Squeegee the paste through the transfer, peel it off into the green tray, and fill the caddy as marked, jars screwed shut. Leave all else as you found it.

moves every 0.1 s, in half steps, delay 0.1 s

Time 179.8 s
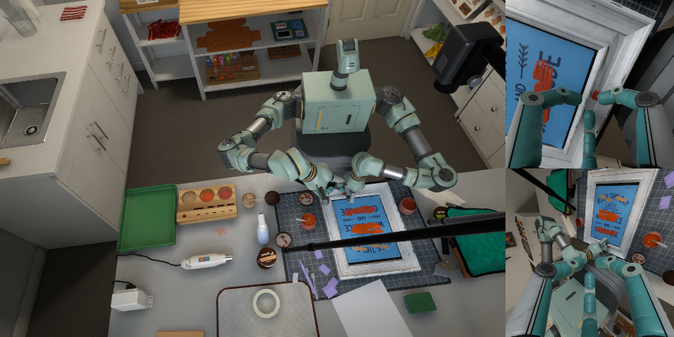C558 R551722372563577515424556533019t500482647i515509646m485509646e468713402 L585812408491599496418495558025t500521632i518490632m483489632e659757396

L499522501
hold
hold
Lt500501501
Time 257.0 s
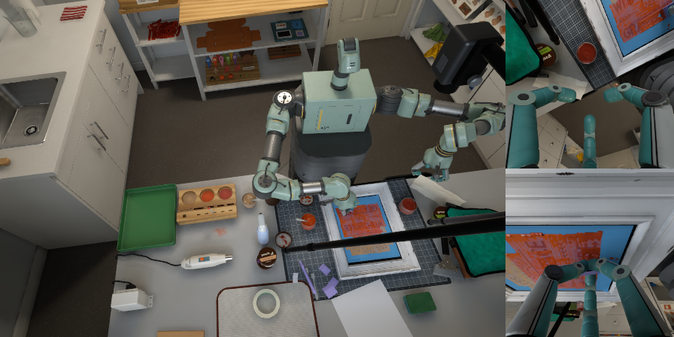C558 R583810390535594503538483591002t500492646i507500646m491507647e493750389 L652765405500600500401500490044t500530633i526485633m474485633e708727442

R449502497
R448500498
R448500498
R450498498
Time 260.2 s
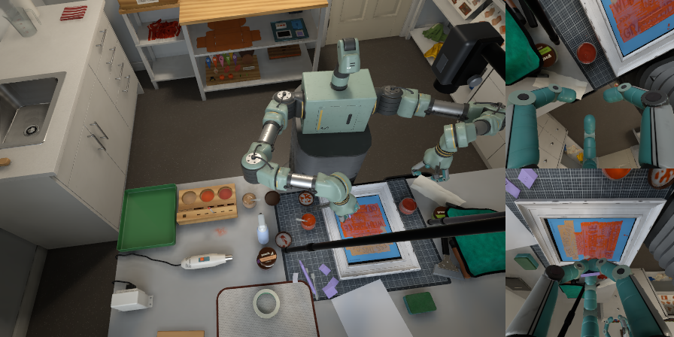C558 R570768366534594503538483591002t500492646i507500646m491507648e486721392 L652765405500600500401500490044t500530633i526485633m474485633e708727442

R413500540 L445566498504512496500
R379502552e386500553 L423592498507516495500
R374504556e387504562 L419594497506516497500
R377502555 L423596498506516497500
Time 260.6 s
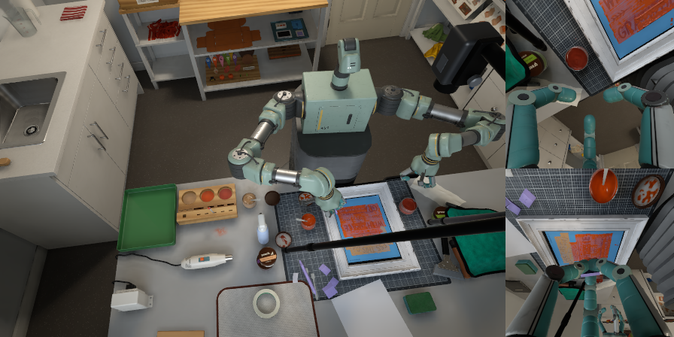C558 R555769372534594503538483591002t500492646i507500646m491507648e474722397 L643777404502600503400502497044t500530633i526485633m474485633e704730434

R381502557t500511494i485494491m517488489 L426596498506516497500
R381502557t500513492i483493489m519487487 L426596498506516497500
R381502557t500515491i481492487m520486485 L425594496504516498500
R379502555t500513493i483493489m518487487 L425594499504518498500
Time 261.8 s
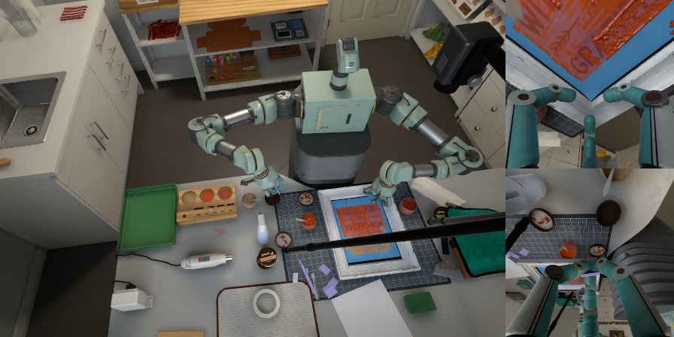C558 R504771395534594503538483591001t500492646i507500646m491507647e433728439 L618810403506599508401505516044t500530633i526485633m474485633e684751410

hold
hold
hold
L501498501
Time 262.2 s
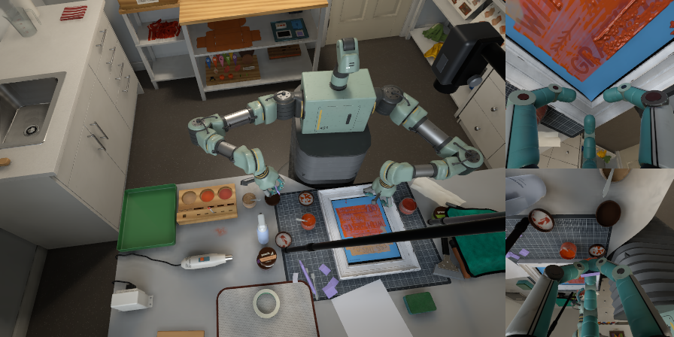C558 R504771395534594503538483591001t500492646i507500646m491507647e433727439 L618810403506599508401505516044t500530633i526485633m474485633e684751410

R504496501 L504498501
hold
R504496501 L504498501
hold
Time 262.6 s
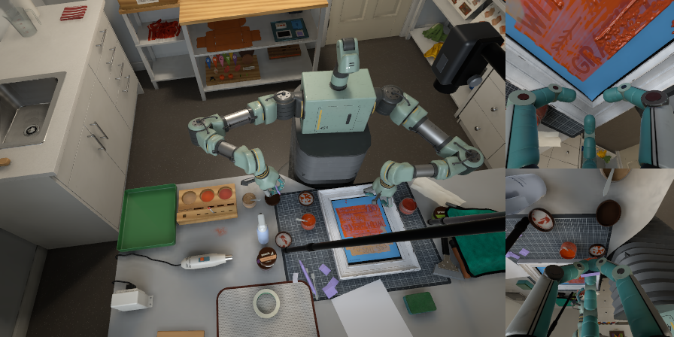C558 R505771395534594504538483591001t500492646i507500646m491507647e433727439 L619810403506599508401505516044t500530633i526485633m474485633e684751410

hold
hold
L499520504
L496538507
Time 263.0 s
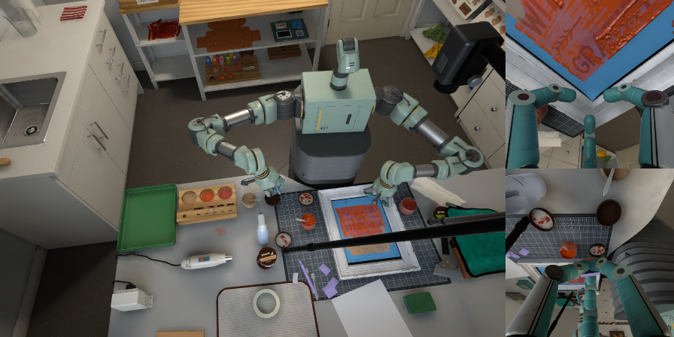C558 R505770395534594503538483591001t500492646i507500646m491507647e433727439 L619810403506599508401505516044t500530633i526485633m474485633e684751410

L496544507
L499532504
hold
hold
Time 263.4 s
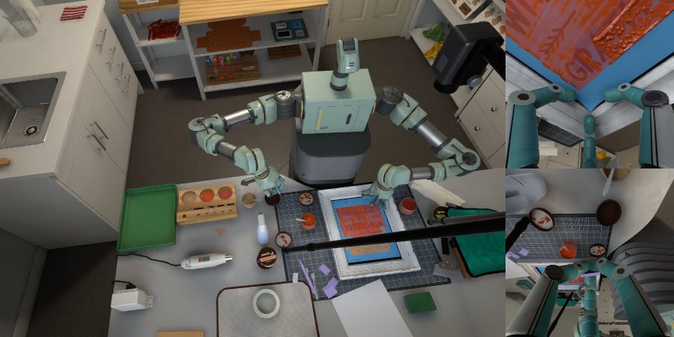C558 R505770395534594503538483591001t500492646i507500646m491507647e433727439 L618816404507599508401505516043t500530633i526485633m474485631e683755411

Lt500497500i498501500m502501502
Lt500496499i495503498m503502500
L501504501t500491496i489506494m509505497
L501504501t500487494i484509490m514508493
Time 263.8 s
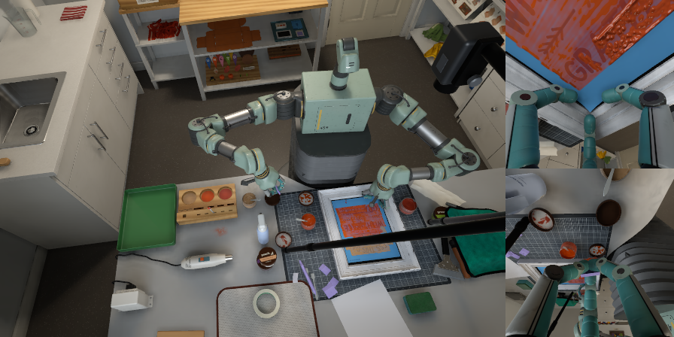C558 R505771395534594503538483591001t500492646i507500646m491507647e433727439 L618817404507599509401506516037t500527632i523487632m476486630e683755411

Lt500502501i503498502m498499503
hold
Lt500508504
Lt500504502
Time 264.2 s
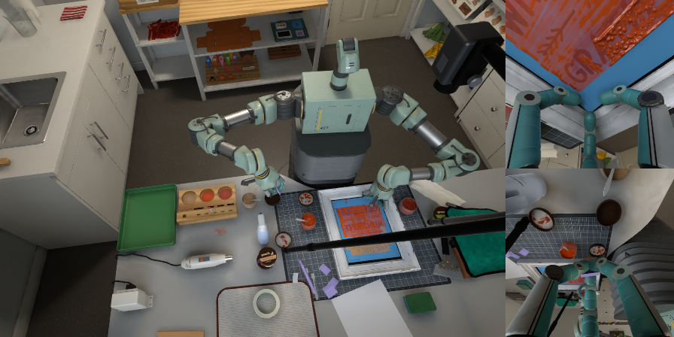C558 R505771395534594504538483591001t500492646i507500646m491507647e433727439 L618817404506599508401505516032t500525631i521488631m480489630e683755411

Lt500500501i500500501m498498502
Lt500495499i494503498m504502499
Lt500491497i490506495m509504496
Lt500490495i488507493m511506494
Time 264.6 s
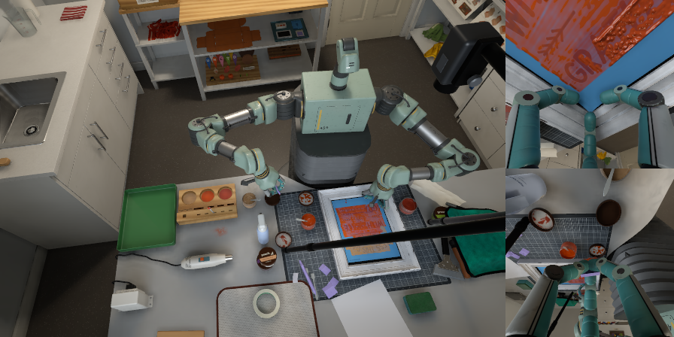C558 R505771395534594503538483591001t500492646i507500646m491507647e433727439 L618817404506599508401505516029t500523632i520488631m481490631e683755411

Lt500495498i493504497m507504497
Lt500505503i505497505m495497505
Lt500505504i507496506
Lt500501503i503498504m496498504
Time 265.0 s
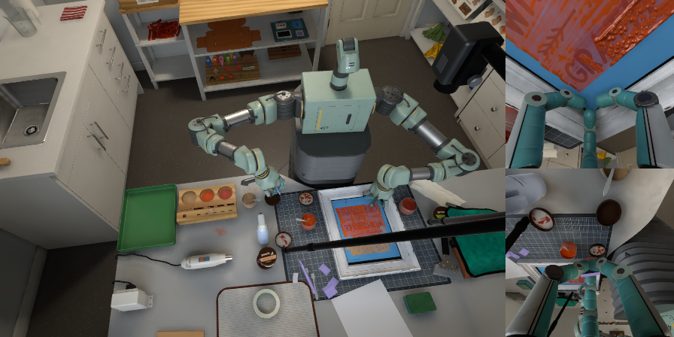C558 R505770395534594503538483591001t500492646i507500646m491507647e433727439 L618817404506599508401505516019t500519631i515491630m486492630e684755411

Lt500497500i496502499m504502499
Lt500492496i489507493m511506494
Lt500488493i485509489m515509489
Li488507492m512507492
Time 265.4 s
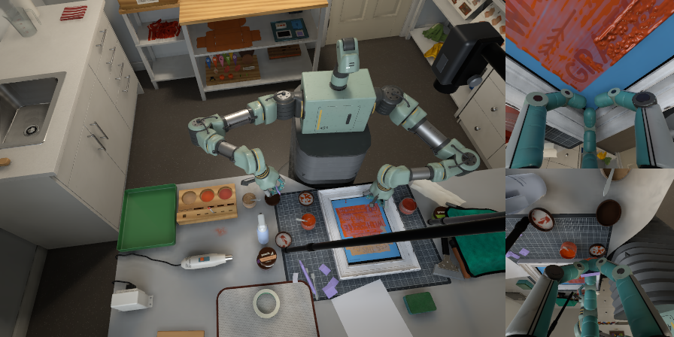C558 R505771395534594503538483591001t500492646i507500646m491507647e433727439 L618817404506599508401505516008t500514629i510494628m491495628e684755411

Lt500493497i491505495m509505495
Lt500502506i502498507m499498507
Lt500501505i501498506
Lt500499504i500499505m501499504
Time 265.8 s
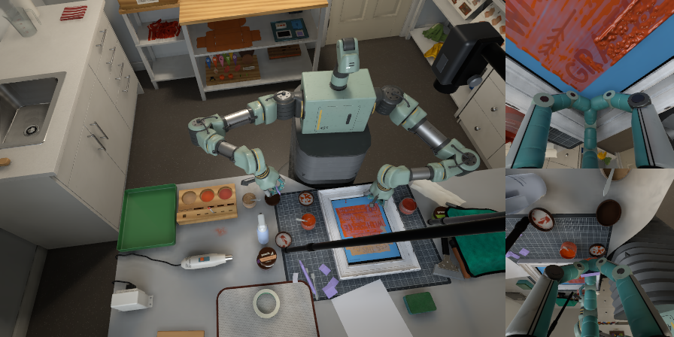C558 R505770395534594503538483591001t500492646i507500646m491507647e433727439 L618817404506599508401505516001t500511631i507497630m493497630e684755411

Lt500496501i497501502m503501501
Lt500496500i496502500m504502500
Lt500495500i495503500m505503500
Lt500495499m506503499
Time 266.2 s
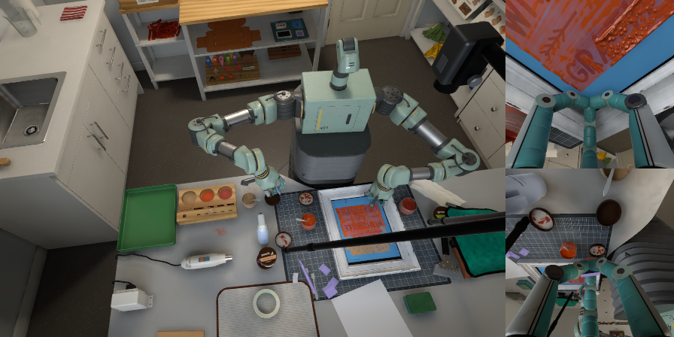C558 R505770395534594503538483591001t500492646i507500646m491507647e433727439 L618817404506599508401505516000t500508633i507496633m494497634e684755411

Lt500494499i495503499
Lt500493499i494504499m505503498
Lt500496498i496503497m504503497
Lt500491493i489507491m512507490
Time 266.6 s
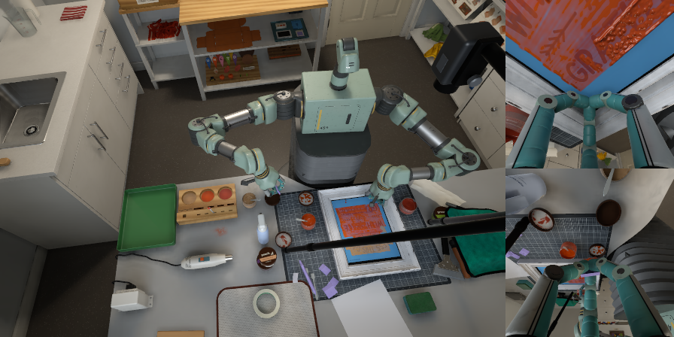C558 R505770395534594503538483591001t500492646i507500646m491507647e433727439 L618816404506600508401505516000t500506635i506496635m495496636e683755411

Lt500486488i482511483m519511482
Lt500484487i480513480m521512479
hold
hold
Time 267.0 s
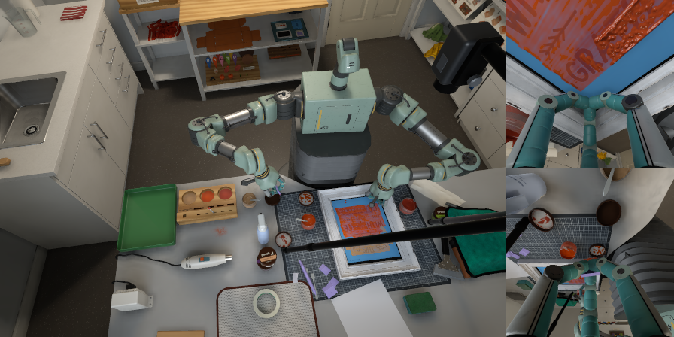C558 R505771395534594503538483591001t500492646i507500646m491507647e433727439 L618817404506599508401505516000t500506634i505496634m495497634e684755411

hold
hold
hold
hold
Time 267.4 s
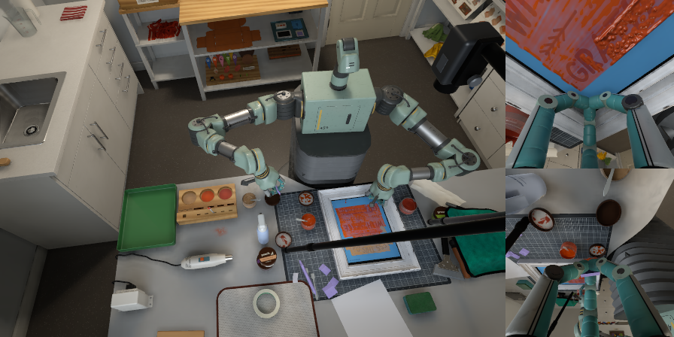C558 R505771395534594503538483591001t500492646i507500646m491507647e433727439 L618817404506599508401505516000t500506634i505496634m495497634e684755411

L501498501
hold
hold
hold
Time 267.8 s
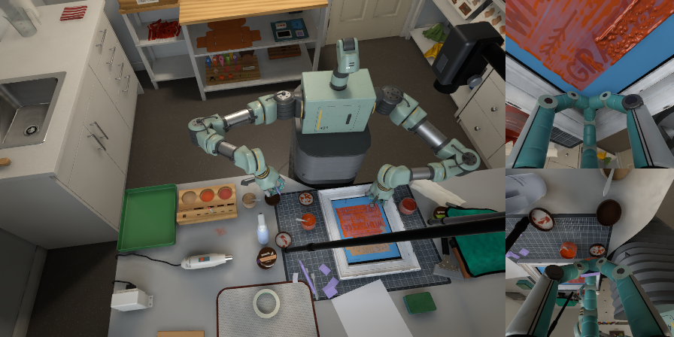C558 R505771395534594503538483591001t500492646i507500646m491507647e433727439 L618817404506599508401505516000t500506634i505496634m495497634e684755411

hold
hold
L500500503
L502502504
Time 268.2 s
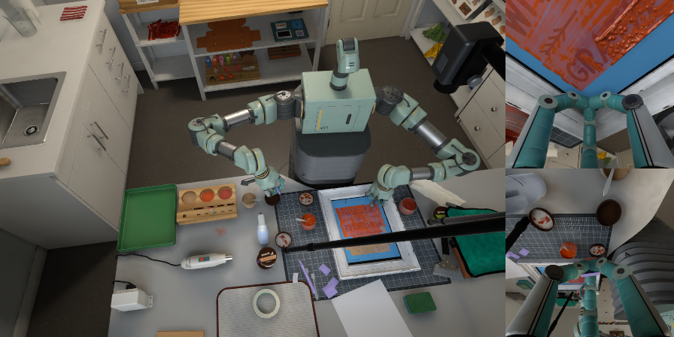C558 R505770395534594503538483591001t500492646i507500646m491507647e433727439 L618817404506599508401505516000t500506634i505496634m495497634e683755411

hold
hold
L497484494494500503500
L492466485492500506500
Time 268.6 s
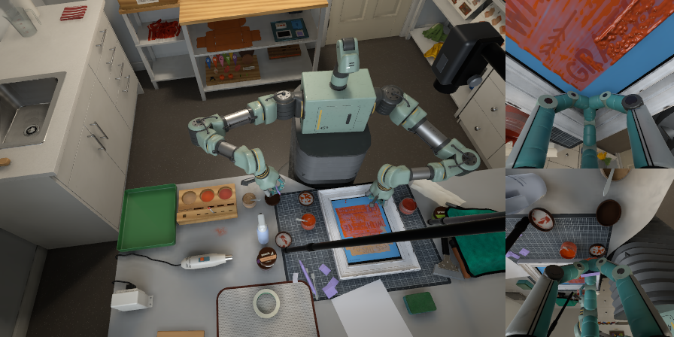C558 R505770395534594503538483591001t500492646i507500646m491507647e433727439 L618817404506599508401505516000t500506634i505496634m495497634e684755411

L487452475486500509500
L487448475486500509500
L487448475486500509500
L487448475486500509500t500493495i491507492m509505492
